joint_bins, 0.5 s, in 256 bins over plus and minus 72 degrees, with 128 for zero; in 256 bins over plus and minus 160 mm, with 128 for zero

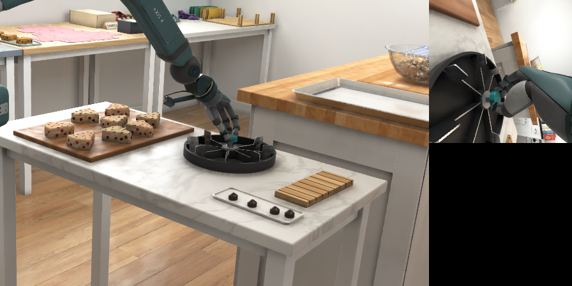R joints 33 58 82 -9 -38, 651 -398 65, 4 -46 -88, 100 -7 7, 23, tips 13 27 124, 24 65 126, 5 64 124. Torso joints 670. Base. Camera -882 -834 534, 91 28 -30, 32 -94 8

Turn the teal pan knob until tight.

129 129 121 142 153 20 129 129 128 128 128 128 128 128 128 128 128 128 128
